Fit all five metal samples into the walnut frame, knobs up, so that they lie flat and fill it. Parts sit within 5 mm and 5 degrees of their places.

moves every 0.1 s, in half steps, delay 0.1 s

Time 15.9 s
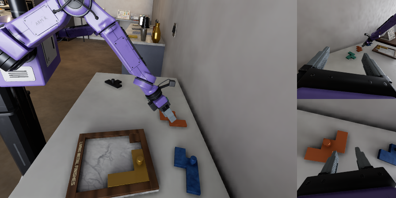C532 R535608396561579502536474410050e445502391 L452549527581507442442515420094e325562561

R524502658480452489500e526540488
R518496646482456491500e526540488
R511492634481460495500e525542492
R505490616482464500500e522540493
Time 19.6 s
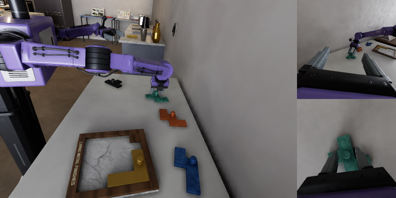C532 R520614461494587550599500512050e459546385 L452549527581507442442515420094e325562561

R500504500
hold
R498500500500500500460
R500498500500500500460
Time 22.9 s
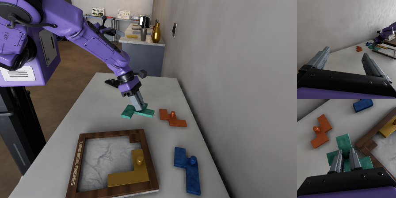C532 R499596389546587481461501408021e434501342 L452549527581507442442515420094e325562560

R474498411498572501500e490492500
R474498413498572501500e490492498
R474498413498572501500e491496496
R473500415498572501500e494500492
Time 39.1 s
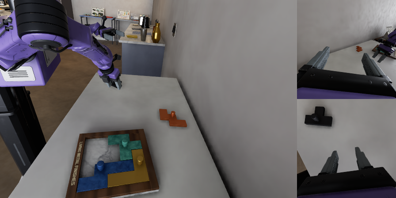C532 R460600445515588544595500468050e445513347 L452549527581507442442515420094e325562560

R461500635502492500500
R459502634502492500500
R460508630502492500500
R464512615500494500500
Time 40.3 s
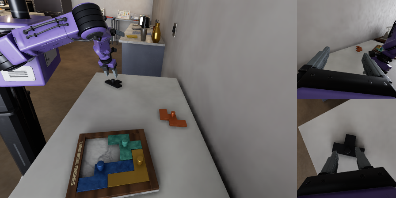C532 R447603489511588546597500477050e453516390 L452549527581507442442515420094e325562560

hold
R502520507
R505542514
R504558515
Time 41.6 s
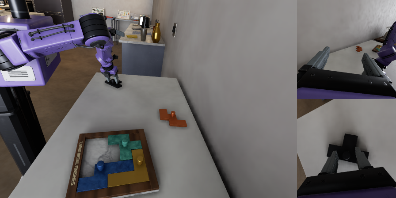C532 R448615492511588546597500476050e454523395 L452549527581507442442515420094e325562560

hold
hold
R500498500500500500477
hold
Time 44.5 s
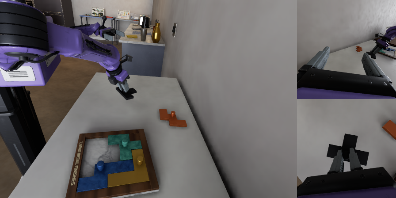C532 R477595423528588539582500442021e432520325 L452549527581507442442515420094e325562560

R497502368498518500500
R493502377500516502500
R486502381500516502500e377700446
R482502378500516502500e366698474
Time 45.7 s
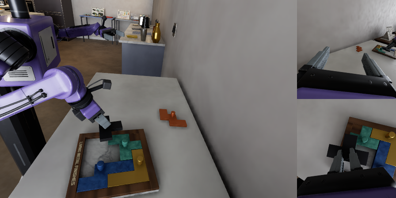C532 R468596358538587531563500422021e372574314 L452549527581507442442515420094e325562560

R462540394498512501500
R473554426e443482515
R485554459e460474503
R494544482500502502500e479472495
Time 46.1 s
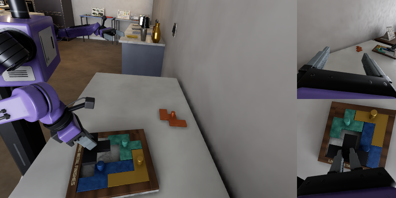C532 R461602340540588527557500418021e359575319 L452549527581507442442515420094e325562560

R498526493e490486498
Re499492498
hold
hold
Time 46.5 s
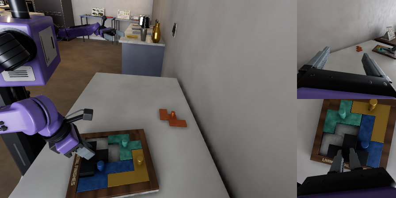C532 R461608337539588527556500417021e356571318 L452549527581507442442515420094e325562560

hold
R498500501
R496504501
R496506501e492488498
R496510499e493484496
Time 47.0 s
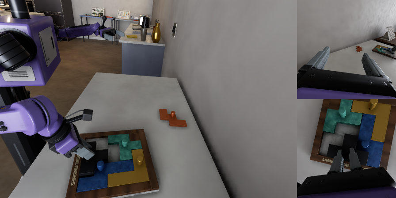C532 R460609337539588527556500417021e355571318 L452549527581507442442515420094e325562560

R498512500e493480494
R499514498e495484495
R499512496e495484495
R499512496e497486495
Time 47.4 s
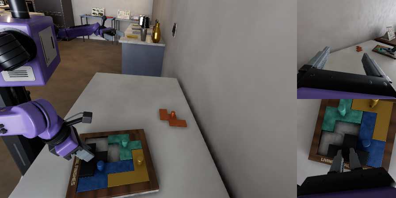C532 R460611337539588527556500417021e355569317 L452549527581507442442515420094e325562560

R499510498e497484495
hold
hold
hold
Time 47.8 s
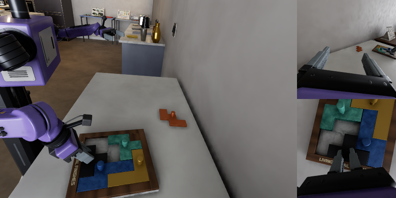C532 R460612337539588527556500417021e355566316 L452549527581507442442515420094e325562560

R500500500500500500517
hold
hold
hold
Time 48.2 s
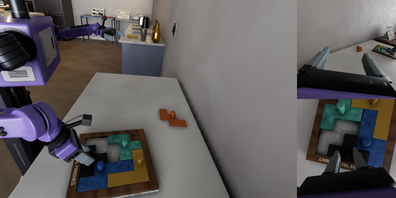C532 R460612337539588527556500417038e354566316 L452549527581507442442515420094e325562560

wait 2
R500478500
R503456503
R525438523500494500500
R551436545500488500500
R575450565500482500500
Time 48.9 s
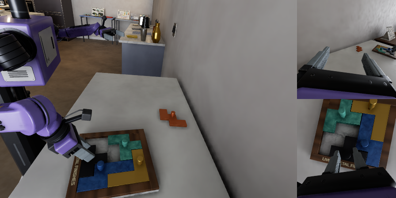C532 R461607338539588527557500418038e356565315 L452549527581507442442515420094e325562560

R588468577500480500512
R593484582500478498500
R595492585500478498500
R594496587500478498500
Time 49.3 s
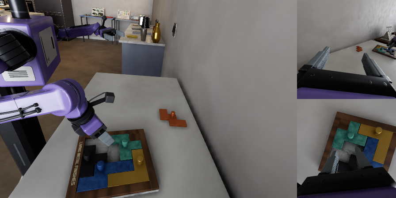C532 R475600350535588531566500425050e376561308 L452549527581507442442515420094e325562560

R596498587500478498500
R597500585500478498500
R597500585500476498500
R597500583500478498500
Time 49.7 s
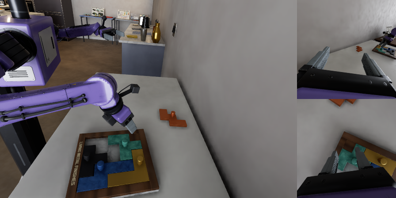C532 R491599365531588536575500434050e400552307 L452549527581507442442515420094e325562560

R597500585500478498500
R597500583500478498500
R595500583500478498500
R597500583503478497500
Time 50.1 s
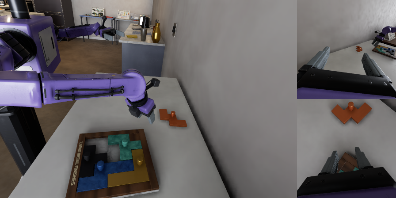C532 R508599380525588540584500445050e423537315 L452549527581507442442515420094e325562560

R597502585503478497500
R597506585503478497500
R595510583500478498500
R583514574500480498500
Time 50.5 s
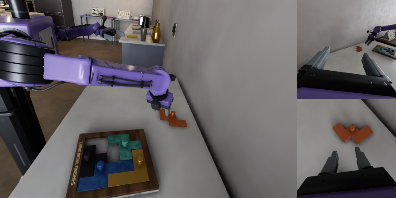C532 R525600394520588543590500457050e442531332 L452549527581507442442515420094e325562560

R567516562500484498500
R545516542503490497500
R531512524503494497500
R517508508500498498500
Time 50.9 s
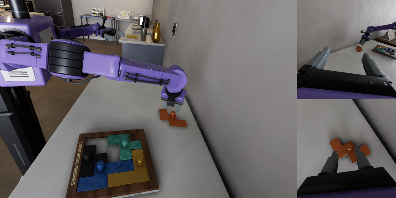C532 R537602406515588546594500467050e453535349 L452549527581507442442515420094e325562560

hold
hold
hold
hold
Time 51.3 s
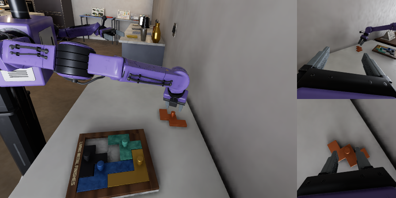C532 R539603407516587546595500468050e454536352 L452549527581507442442515420094e325562560

hold
R502522507
R504544515
R506560518502498500500
R507558514
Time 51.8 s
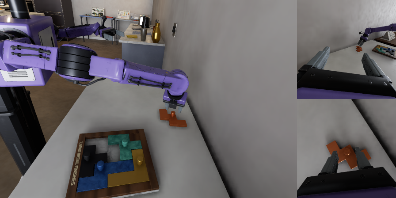C532 R540609409515587546595500468050e455540355 L452549527581507442442515420094e325562560

R502544507
R501528502
hold
hold
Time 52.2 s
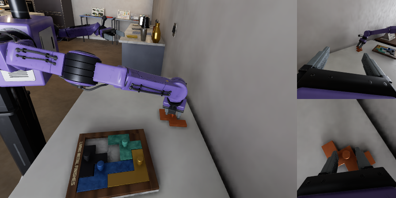C532 R540615410515587547595500469050e456543357 L452549527581507442442515420094e325562560

R500500500
R500500500500500500460
R500500500500500500460
R500500500500500500468
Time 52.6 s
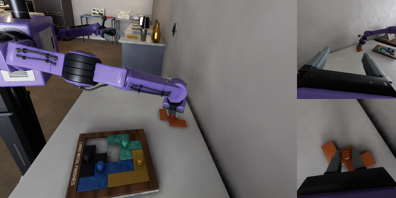C532 R540615410515587547595500469021e456543357 L452549527581507442442515420094e325562560

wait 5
R498502500
hold
hold
hold
R500480500
R496454499500504500500
R486418488500518500500
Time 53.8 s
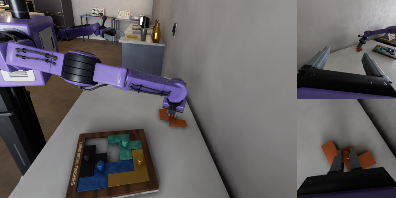C532 R540612410515587547595500468021e456542356 L452549527581507442442515420094e325562560

R471402475500534500500
R456414461500550500500
R445440454500560500500
R441470453500568500500
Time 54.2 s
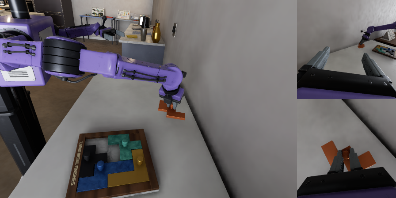C532 R535599405525587542586499449021e451532346 L452549527581507442442515420094e325562560

R442486451502570500500
R442494451502570500500
R440496450502570500500
R440498450500570500500e457486459
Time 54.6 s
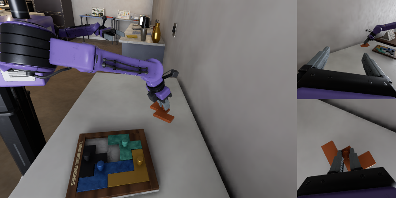C532 R524596396542587527554500416021e438523331 L452549527581507442442515420094e325562560

R440500449500570502500
R441500447500570502500
R441500447500570500500
R441500447498572500500
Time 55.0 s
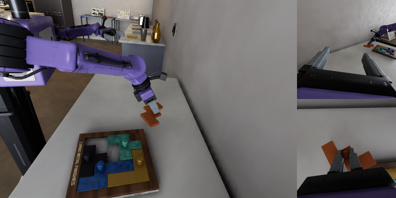C532 R515596388548587511521501402021e433523326 L452549527581507442442515420094e325562560

R441500447498572500500
R441500447498572501500
R439500446500570502500
R439500446500570502500
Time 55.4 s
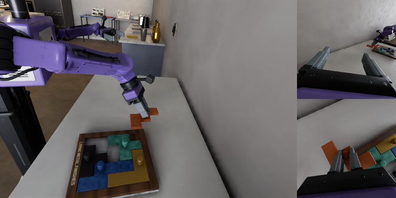C532 R504596379549587490479500402021e429523322 L452549527581507442442515420094e325562560

R439500446500572500500
R439500446498572500500
R438500448498572501500
R438500448498570501500
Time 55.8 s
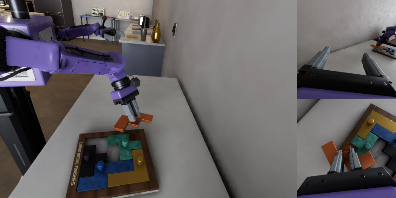C532 R494596370541587471441501419021e426522320 L452549527581507442442515420094e325562560

R438500448500572502500
R437498448500572500500
R437500448500572502500
R437500448498570501500
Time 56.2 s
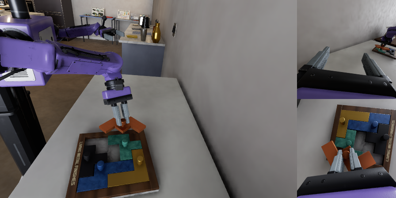C532 R482596360523587457411501455021e424523318 L452549527581507442442515420094e325562560

R437504448498570501500
R437514448498572501500
R440526450500570502500
R452544460500554502500
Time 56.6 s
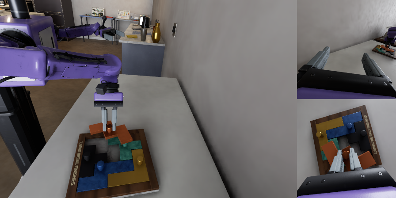C532 R472598353506587451400501490021e421526316 L452549527581507442442515420094e325562560

R467556474500536500500
R483554486498518500500
R493540496
R498520500500502500500
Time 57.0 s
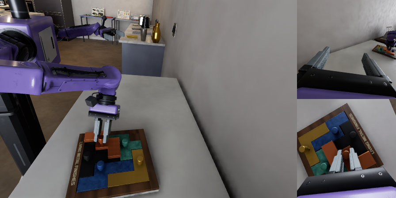C532 R467607348495587451401501511021e419532314 L452549527581507442442515420094e325562560

hold
R500502500
hold
hold
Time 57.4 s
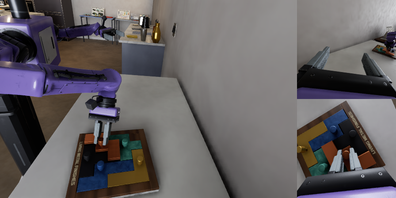C532 R467609348495587451401501512021e420532314 L452549527581507442442515420094e325562560

hold
R500500498500500502500
R501502496
R500506498
R500510500
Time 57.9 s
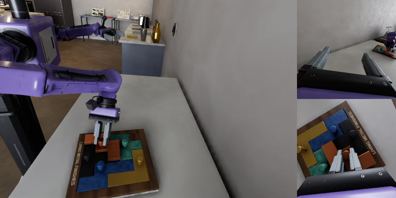C532 R467609348494587451401500512021e420532314 L452549527581507442442515420094e325562560

R498512500
R498512500
R498512500
R500510502
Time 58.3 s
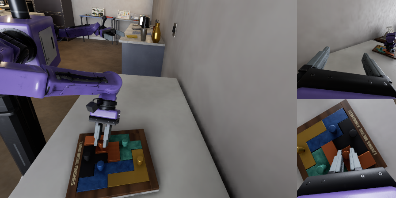C532 R467611348494587451401500512021e421532314 L452549527581507442442515420094e325562560

R500508502
hold
hold
hold
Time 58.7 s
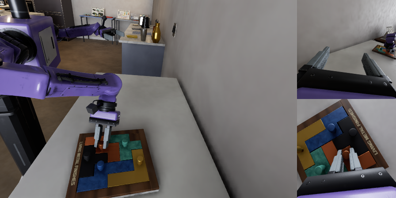C532 R467612348494587451401500512021e421532315 L452549527581507442442515420094e325562560

R500502500500500502517
R500500500
hold
hold
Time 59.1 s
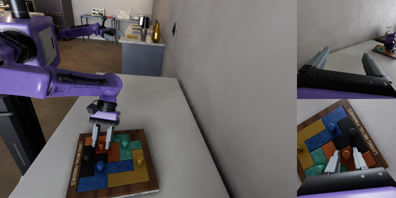C532 R467612348494587451401499512038e422532315 L452549527581507442442515420094e325562560

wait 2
R500480500
R500454500
R503420503500496500500
R511398507500490500500
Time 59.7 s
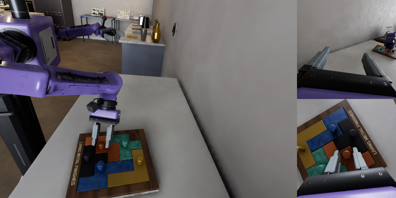C532 R467609348494587451401499512038e421532314 L452549527581507442442515420094e325562560

R527388517500480500500
R542392529500468500512
R563412544500454500500
R578436554500444500500
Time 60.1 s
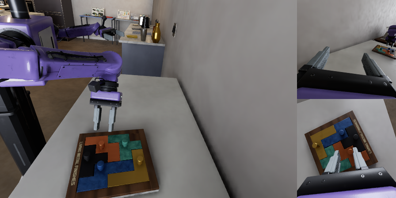C532 R471591350499587451400500501040e419526315 L452549527581507442442515420094e325562560

R584462560500440500500
R588480562500436498500
R588492562500436498500
R590498563502434499500
